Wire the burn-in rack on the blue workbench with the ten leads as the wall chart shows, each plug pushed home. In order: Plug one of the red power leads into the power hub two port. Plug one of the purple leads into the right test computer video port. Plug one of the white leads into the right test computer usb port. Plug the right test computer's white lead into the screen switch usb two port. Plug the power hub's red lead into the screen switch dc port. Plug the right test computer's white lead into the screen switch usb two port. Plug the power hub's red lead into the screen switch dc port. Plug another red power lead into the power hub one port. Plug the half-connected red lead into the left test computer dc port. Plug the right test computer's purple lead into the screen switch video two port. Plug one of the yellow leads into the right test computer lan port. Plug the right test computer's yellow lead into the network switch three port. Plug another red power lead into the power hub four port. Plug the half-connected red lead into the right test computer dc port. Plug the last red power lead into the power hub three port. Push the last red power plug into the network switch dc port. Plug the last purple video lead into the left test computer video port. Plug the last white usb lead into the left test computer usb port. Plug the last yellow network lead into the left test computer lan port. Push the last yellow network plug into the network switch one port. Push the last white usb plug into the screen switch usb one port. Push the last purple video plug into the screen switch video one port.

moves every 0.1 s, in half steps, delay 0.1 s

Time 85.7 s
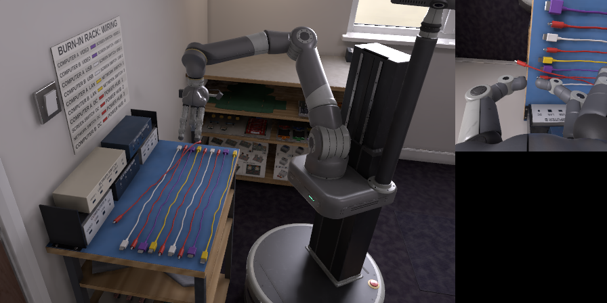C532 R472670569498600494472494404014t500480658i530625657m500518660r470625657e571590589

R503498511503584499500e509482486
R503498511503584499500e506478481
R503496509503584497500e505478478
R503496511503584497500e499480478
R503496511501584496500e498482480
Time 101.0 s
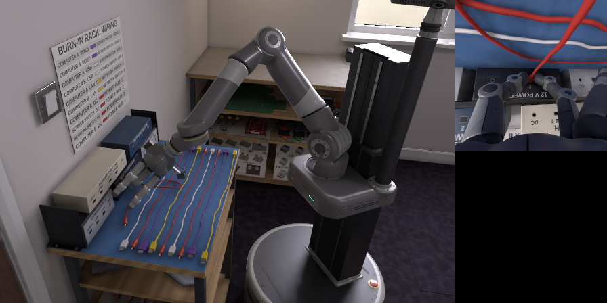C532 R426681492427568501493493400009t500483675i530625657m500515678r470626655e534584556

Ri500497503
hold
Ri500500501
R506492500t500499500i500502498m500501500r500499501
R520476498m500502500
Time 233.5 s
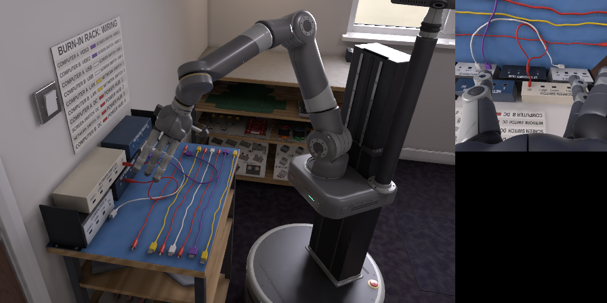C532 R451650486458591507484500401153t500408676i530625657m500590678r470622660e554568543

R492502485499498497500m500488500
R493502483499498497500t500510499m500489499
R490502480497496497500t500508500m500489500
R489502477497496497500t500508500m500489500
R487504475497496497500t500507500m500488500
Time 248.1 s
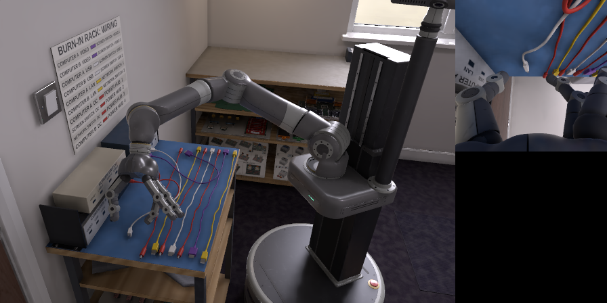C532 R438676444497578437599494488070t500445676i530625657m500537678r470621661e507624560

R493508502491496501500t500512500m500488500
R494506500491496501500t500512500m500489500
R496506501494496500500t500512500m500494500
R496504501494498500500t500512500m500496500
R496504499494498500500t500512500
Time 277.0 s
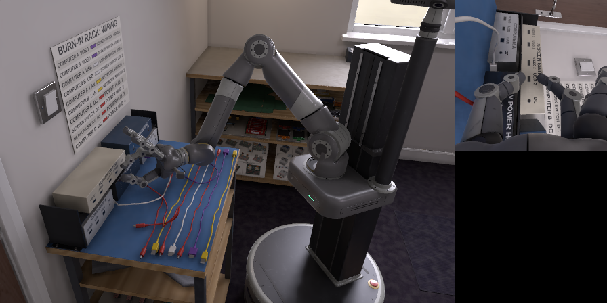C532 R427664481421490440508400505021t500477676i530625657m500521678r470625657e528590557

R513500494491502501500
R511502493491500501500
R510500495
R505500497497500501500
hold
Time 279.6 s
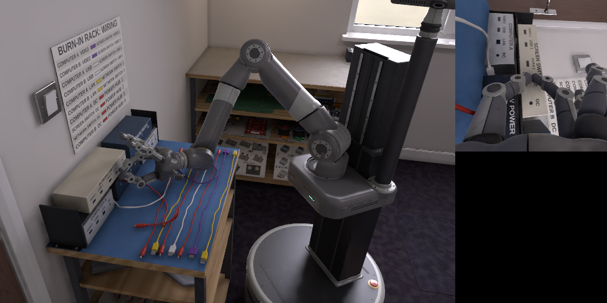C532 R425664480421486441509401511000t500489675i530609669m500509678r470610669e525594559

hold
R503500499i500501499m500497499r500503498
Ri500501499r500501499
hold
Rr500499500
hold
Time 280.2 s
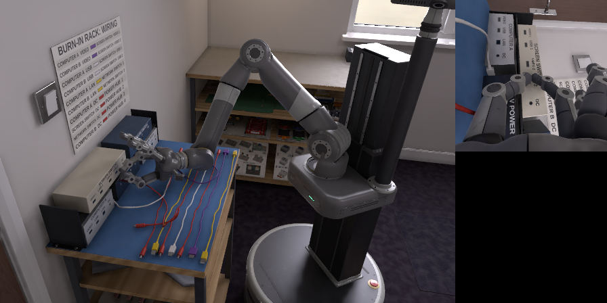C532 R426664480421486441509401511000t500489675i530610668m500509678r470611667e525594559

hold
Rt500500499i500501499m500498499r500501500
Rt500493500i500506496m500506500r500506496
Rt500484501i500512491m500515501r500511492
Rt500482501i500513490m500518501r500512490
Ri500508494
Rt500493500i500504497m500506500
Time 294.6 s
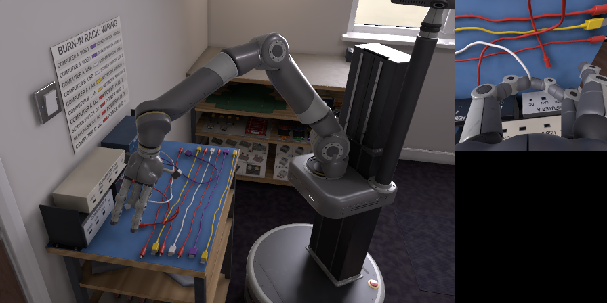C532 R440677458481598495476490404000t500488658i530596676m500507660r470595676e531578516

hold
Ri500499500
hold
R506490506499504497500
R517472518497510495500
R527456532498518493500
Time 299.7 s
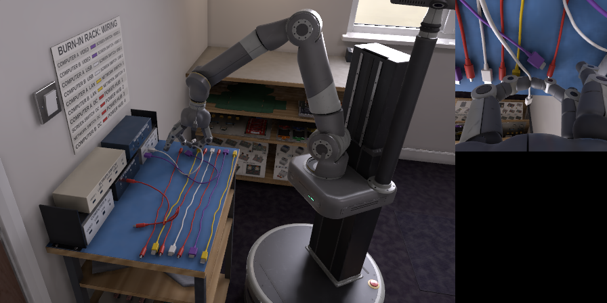C532 R470685556486599501401486502000t500488659i530594676m500508661r470595676e561564536

hold
hold
Rt500505497
Rt500502498i500508496m500495497r500508496
Rt500497499i500517491m500503499r500517491
Rt500493500i500523487m500509500r500522487
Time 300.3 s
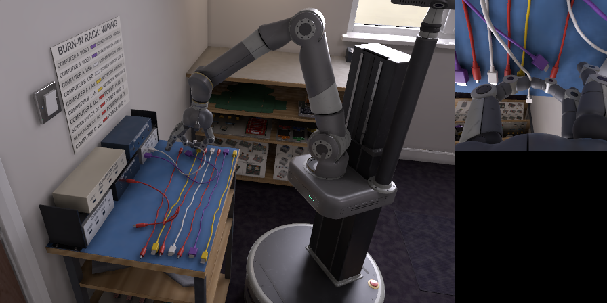C532 R471685555486599500401486502000t500487658i530602673m500509660r470602673e561563535

Rt500492500i500517489m500509500r500522485
Rt500492501i500514489m500508501
Rt500493501i500505496m500503500r500508493
Rt500494502i500504497
R500500500i500505496
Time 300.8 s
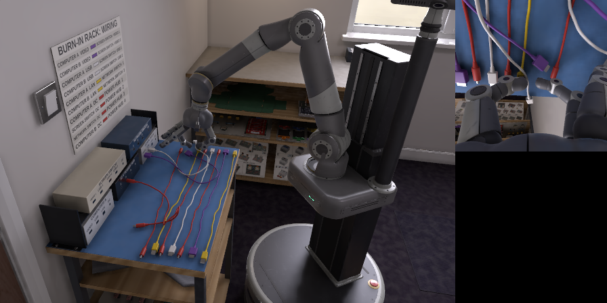C532 R471685555486599500401486502014t500481656i530621660m500518660r470623659e561563535

R500484500t500496503i500504496
R500468506500502500500i500503497r500503497
R501462530499508496500t500500501
R501468553499512489500t500502500
R499476565499514485500t500503499
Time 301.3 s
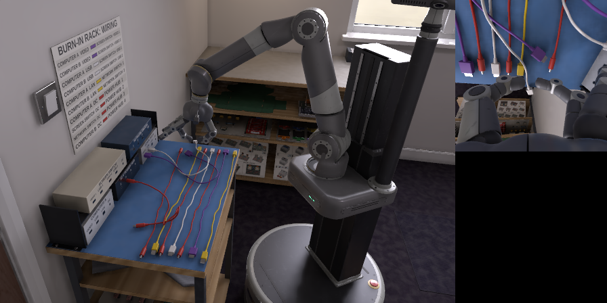C532 R471678561490599501401490507017t500478659i530624657m500518660r470622659e562563536

R499482565499514485500
R501488555498512487500
R500492538499508491500
R501496517
R501498504
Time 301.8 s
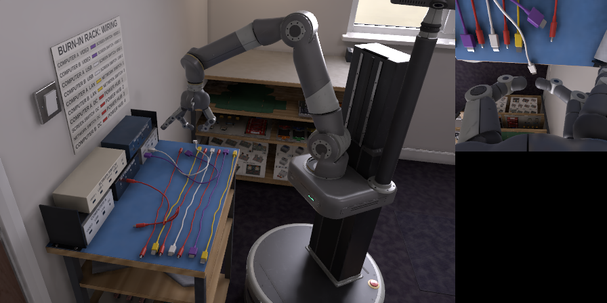C532 R471675573500600500401500516015t500480658i530624657m500518660r470622659e556566541

hold
R500500500
Rt500500501m500500501
Rt500492509m500508508
Rt500472519m500530519
Rt500445520m500549519
Rt500442510m500556509
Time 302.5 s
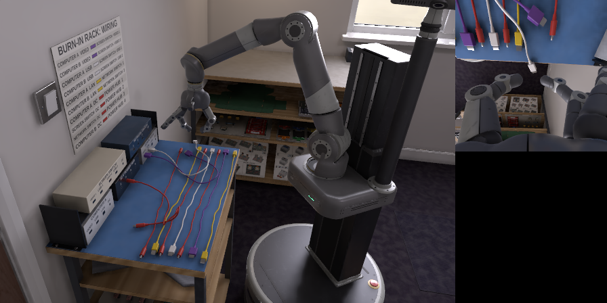C532 R472675573500600500401500516068t500455677i530624657m500546679r470622659e556566541

Rt500454500m500539501
Rt500474495m500525496
hold
hold
R500500500502498501500t500502499m500497499r500503497
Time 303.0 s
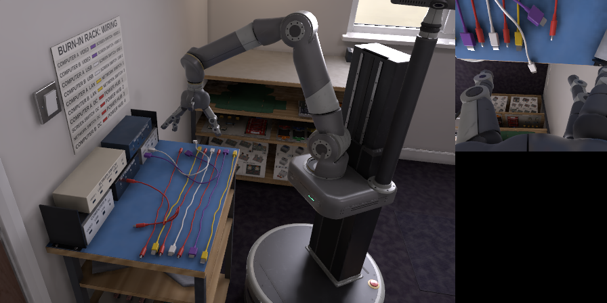C532 R472675573500600500401500516153t500409676i530624657m500590678r470622659e556566541

R501502498506496502500t500510499m500488500
R501502496507494504500t500511499m500488500
R503502497507492504500t500511500m500488500r500503497
R503502499509490505500t500508500m500488500
R501504498510490508500t500507500m500488500
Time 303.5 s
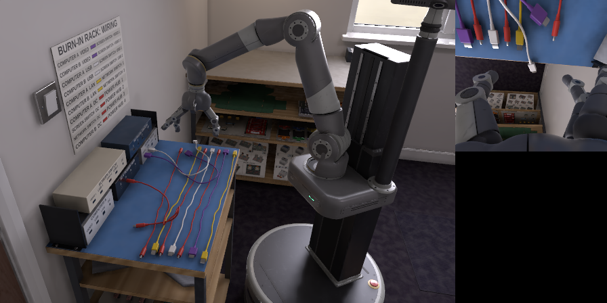C532 R472676573496600506401496509126t500423676i530624657m500572678r470621660e559565538

R503504497512490508500t500506500m500488500
R503504497512490508500t500506500m500488500
R503504497514488509500t500507500m500488500
R503504497513488511500t500508499m500488500
R506506496511488510500t500509499m500488500
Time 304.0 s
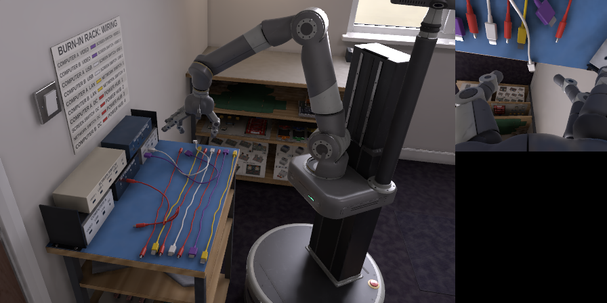C532 R472677573486598517401486498098t500432676i530624657m500554678r470621660e564562534

R506506496511488510500t500509500m500488500
R503506497513488513500t500510500m500488500
R503504497513488513500t500510500m500488500
R505506497513488513500t500510500m500488500
R505506497513488513500t500509500m500488500
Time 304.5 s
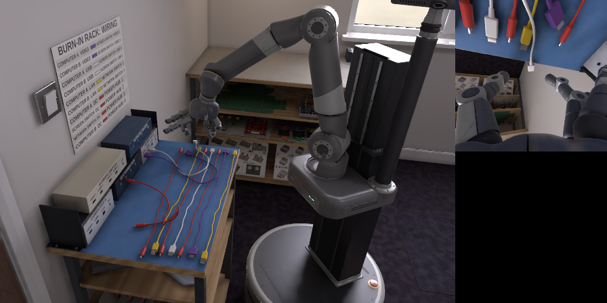C532 R473678572473593526404477484067t500446676i530624657m500536678r470621660e571560529

R505506497511488512500t500512500m500488500
R505506497510490514500t500512500m500495500
R505506497508490513500t500512500m500495500
R503504497509492511500t500512500
R503506499507494511500t500512500
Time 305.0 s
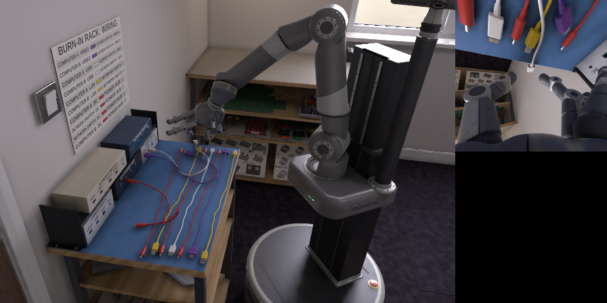C532 R474680571460586531410467472040t500461676i530624657m500525678r470621660e575559526

R503506497505492510500t500513500
R503502499506494508500t500504499i500499501m500493498r500503497
R503502499504496506500t500512496i500494505m500479492r500500499
R503504499503496505500t500503499i500501500m500497499r500504496
R502502501503496505500t500510498i500497503m500492497r500502498
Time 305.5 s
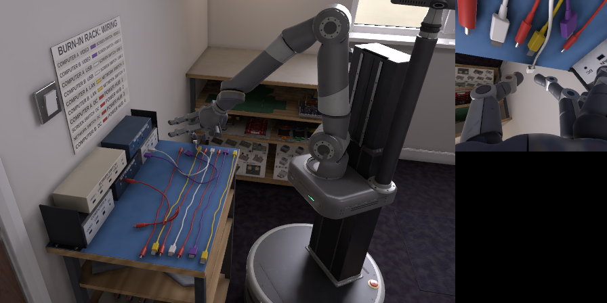C532 R474681571452581532414462466012t500475674i530621660m500511674r470618663e577559525

Rt500499502i500503497m500513504r500509492
R500500500
Ri500502498r500505496
Ri500503497r500502498
Ri500503497
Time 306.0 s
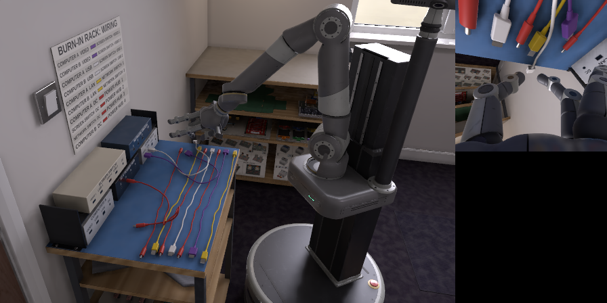C532 R474681571451581532415462465025t500475676i530621661m500523678r470624658e577559524

Ri500505496
Ri500503497
hold
R500502500500502500500i500505496
R494510498500506494500i500505496
R489520494500508487500
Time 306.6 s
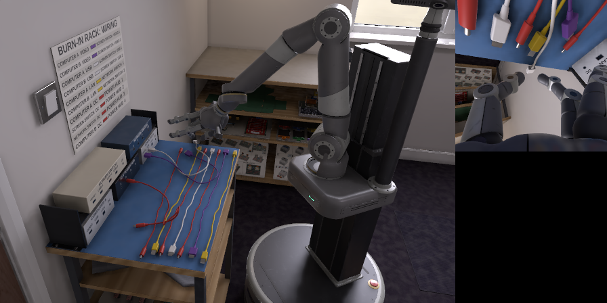C532 R474682571453582533413463467026t500475676i530622660m500523678r470625657e576559525

R487524494499508485500i500503497
R489522496500510487500
R492512497500506494500
hold
hold
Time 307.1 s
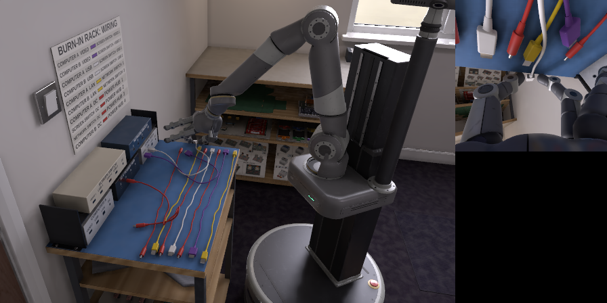C532 R472686570462585535408471473025t500475676i530625657m500523677r470625657e569560527

R501504498m500501501
Rm500502502
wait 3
Rt500504500m500497501
Rt500505500m500496500
Rt500505500m500495500
Rt500505500m500495500
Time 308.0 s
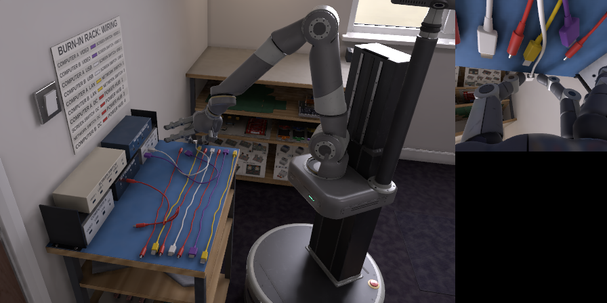C532 R472686570461585535409470472020t500478676i530625657m500521678r470625657e569560527

Rt500505500m500495500
Rt500505500m500494500
Rt500505500
Rt500506499m500493499
Rt500507497i500499501m500487495r500499501
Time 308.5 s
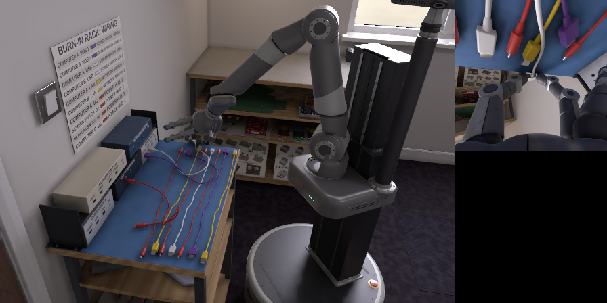C532 R472685570461585535409470472014t500483677i530625657m500520679r470625657e569560527

Rt500520490i500494505m500466483r500494505
Rt500532482i500493506m500449468r500493506
Rt500534479i500492506m500446463r500492506
Ri500492506r500492506
Rt500532481i500492506r500492506
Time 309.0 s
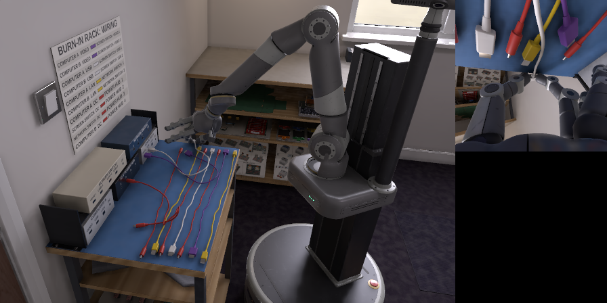C532 R471686570461585535409470472009t500487674i530615665m500519678r470614665e569560527

Ri500492505m500447464r500492505
Rt500531481i500492505r500492505
Ri500492505r500492505
Ri500508495r500509494
Ri500518487r500519486
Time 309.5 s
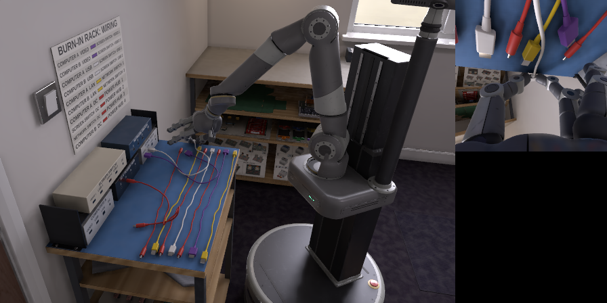C532 R471686570461585535409470472009t500487674i530607670m500519678r470607670e569560527

Ri500519486r500519485
Ri500512490
hold
hold
hold
hold
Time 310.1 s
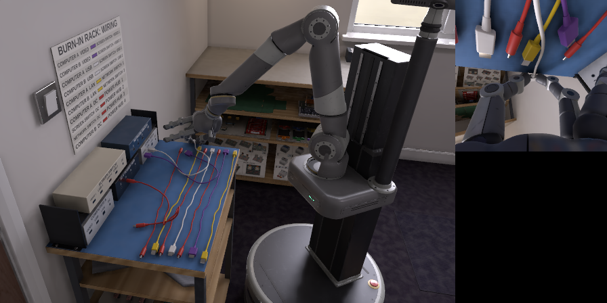C532 R471686570461585535409470472009t500487674i530626655m500519678r470626655e569560527

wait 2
R503484499500500494500
R501458496501500492500
R497432491503498491500
R494422479504494489500
R484430453505484491500
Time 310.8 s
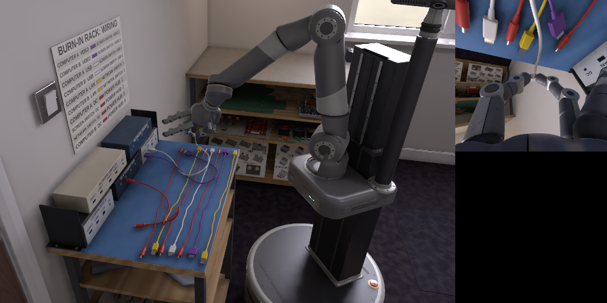C532 R471671566467587536408478468009t500487674i530626655m500519678r470626655e575559524

R473444424506474496500
R468458405507466498500
R464466398508462501500
R466472394508462503500
R466474394506462502500
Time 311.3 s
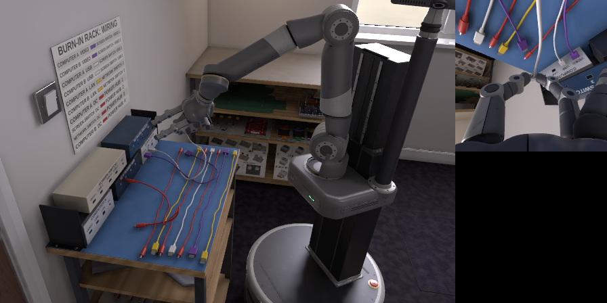C532 R463661542457585530421482441009t500487674i530626655m500519678r470626655e581558519

R465478396505462504500
R464482399505462504500
R466488400505462504500
R468492401504462506500
R467494403504464506500
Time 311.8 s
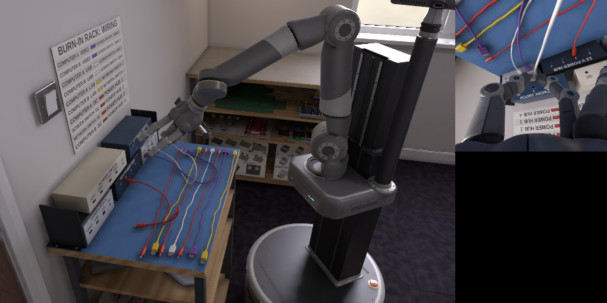C532 R453657513446582518449484416009t500487674i530626655m500519678r470626655e578558518

R468498407504466506500
R468500407503464505500
R470502408502464507500
R469504410502466507500e461508508
R465506415502468507500
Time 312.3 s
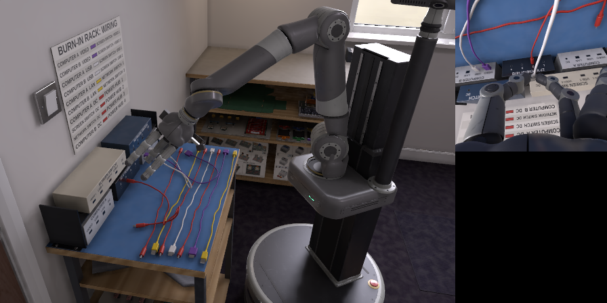C532 R444657486438579501480486403009t500487674i530626655m500519678r470626655e569560518

R458514444504476508500
R454522468505486510500
R457524490503494509500
R468520502502498507500
R481510506
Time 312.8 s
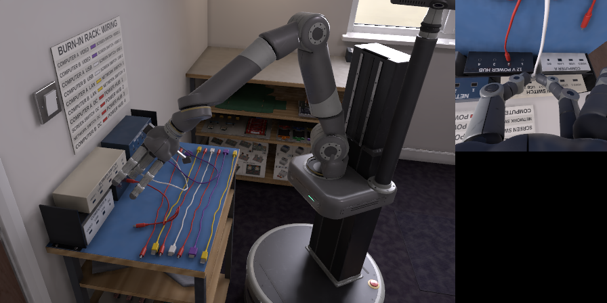C532 R433662478434575496493489401009t500487674i530626655m500519678r470626655e557563518

hold
hold
hold
hold
R497500503496500501500
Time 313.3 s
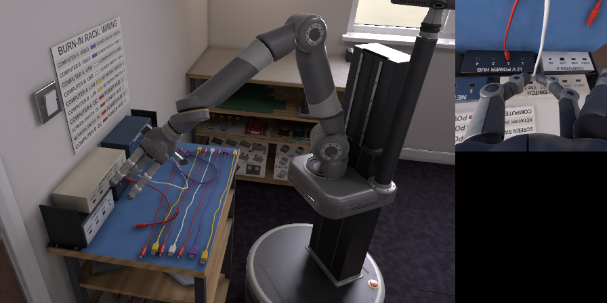C532 R432662478433574497493489401009t500487674i530626655m500519678r470626655e557564518

R492500504489500501500
R490500505487498500500
R488500504487498500500
R485500506489500501500
R482500504
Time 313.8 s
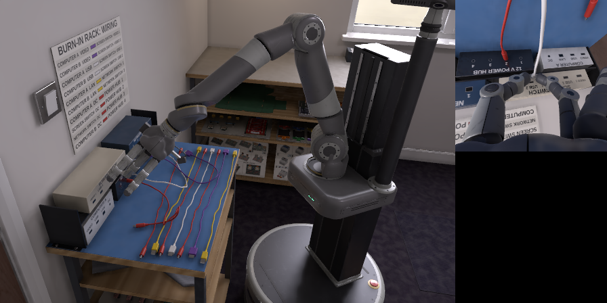C532 R429662479433573489493479402009t500487674i530626655m500519678r470626655e555564522

R482500503
R484500503
R484500503
R480502504
R477504505
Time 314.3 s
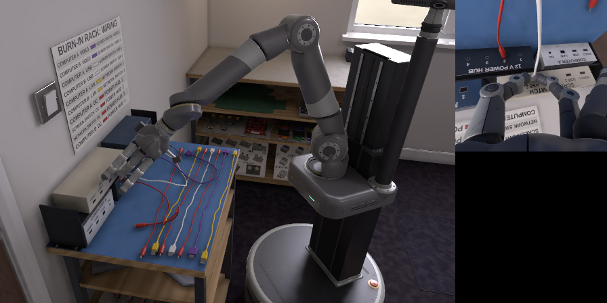C532 R425662480433573488494478403009t500487674i530626655m500519677r470626655e552566523

R475504506
R482502504
R482502504
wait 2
R489502503
R495502503
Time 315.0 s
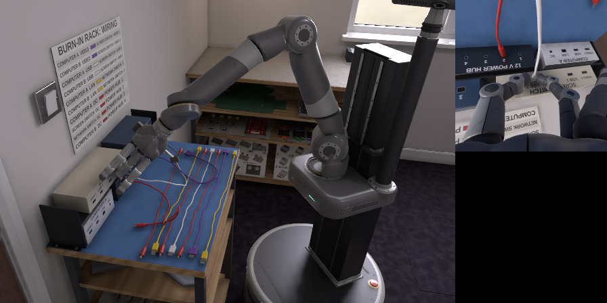C532 R424662480433573488494478403008t500488674i530626655m500519677r470626655e551566523

R500500500
R504500501
R504500501
hold
hold
